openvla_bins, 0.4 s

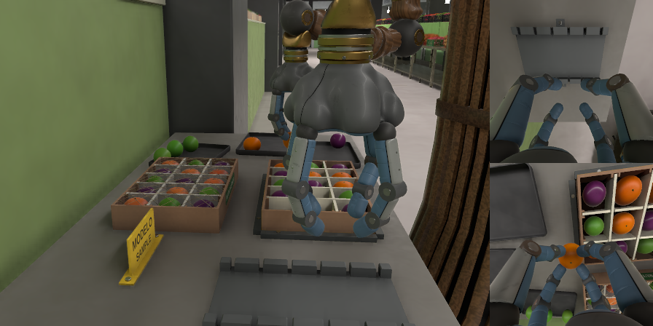R 126 -79 1177, 1 96 29, -83 17 -53, 36, tips 0 -28 178, 27 0 178, 0 27 178, -28 0 178. L 111 61 554, 1 96 28, 77 -19 61, 55, tips 0 37 179, 37 0 179, 0 -37 178, -37 0 179. Camera 1195, 0 -96 -28

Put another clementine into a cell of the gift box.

133 149 57 129 121 126 28 128 128 128 128 128 128 128 128 128 128 128 128 128 128 128 128 128 128 72 128 128 128 128 128 128 128 128 128 128 128 128
